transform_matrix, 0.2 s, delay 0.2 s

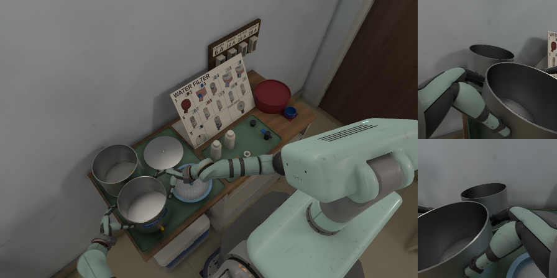R 456 153 925, -2 82 -58, 100 3 0, 81, tips 11 -13 102, 16 92 103, 3 90 105. L 450 315 926, 3 -82 -58, -100 -3 0, 81, tips 12 12 103, 16 -93 102, 3 -90 105. Base. Camera 31 272 1870, 42 -36 -83, -65 -76 0
right matrix: -0.015 1.000 -0.022 0.456 0.575 0.026 0.817 0.153 0.818 0.000 -0.576 0.925; gripper: 0.081; thumb: 0.011 -0.013 0.102; index: 0.016 0.092 0.103; middle: 0.003 0.090 0.105
left matrix: 0.017 -0.999 0.030 0.450 -0.577 -0.034 -0.816 0.315 0.816 -0.003 -0.578 0.926; gripper: 0.081; thumb: 0.012 0.012 0.103; index: 0.016 -0.093 0.102; middle: 0.003 -0.090 0.105
base: 0.000 0.000 0.000

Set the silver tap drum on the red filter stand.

right matrix: -0.018 1.000 -0.025 0.455 0.575 0.031 0.818 0.155 0.818 0.001 -0.575 0.926; gripper: 0.075; thumb: 0.013 -0.010 0.103; index: 0.018 0.089 0.104; middle: 0.003 0.082 0.105
left matrix: 0.013 -1.000 0.024 0.449 -0.577 -0.027 -0.816 0.313 0.817 -0.003 -0.577 0.926; gripper: 0.074; thumb: 0.013 0.010 0.103; index: 0.018 -0.088 0.104; middle: 0.003 -0.082 0.105
